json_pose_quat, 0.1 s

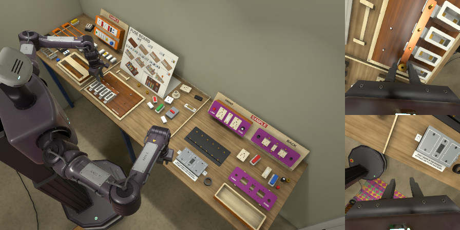R 423 -337 133, 0 0 -100, 71 -71 0, 37. L 412 409 60, 0 0 -100, -83 -55 0, 29. Base. Camera 215 -730 1270, 30 44 -85, 83 -56 0
{"right": {"position": [0.423, -0.337, 0.133], "rotation": [0.002, -0.924, -0.382, -0.001], "gripper": 0.037}, "left": {"position": [0.412, 0.409, 0.060], "rotation": [0.001, 0.881, -0.474, 0.001], "gripper": 0.029}, "base": [0.000, 0.000, 0.000]}

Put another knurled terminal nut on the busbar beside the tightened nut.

{"left": {"position": [0.413, 0.408, 0.074], "rotation": [0.001, 0.887, -0.462, 0.001]}}
